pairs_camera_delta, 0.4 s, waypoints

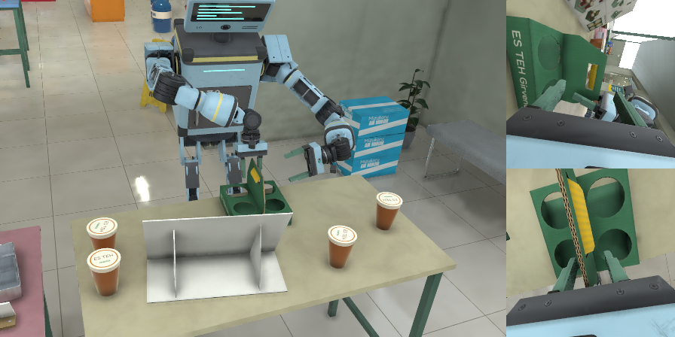R -6 20 1854, 2 96 27, -96 9 -27, 49. L 135 -3 1800, -92 33 -19, -21 -85 -49, 89. Base. Camera 1073, 6 -86 -50

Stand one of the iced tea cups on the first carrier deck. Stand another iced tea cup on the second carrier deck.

R: position x=-6 y=-70 z=-45 rotation rx=+0.1 ry=-2.1 rz=-1.2 grip=+50 | L: position x=+61 y=-4 z=+23 rotation rx=-5.5 ry=+13.4 rz=-8.1 grip=+21
